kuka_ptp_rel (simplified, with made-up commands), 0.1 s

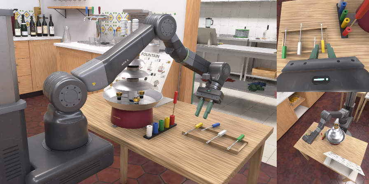R joints 15 68 47 -10 102 -14, 574 -242 825, -61 0 -79, 0 100 -1, 28. Torso joints 399. Base. Camera -366 -697 1219, 72 63 -29, 67 -75 3

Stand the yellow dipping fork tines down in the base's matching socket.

PTP_REL {A1 0.05, A2 0.85, A3 0.03, A4 0.00, A5 -0.88, A6 0.10}
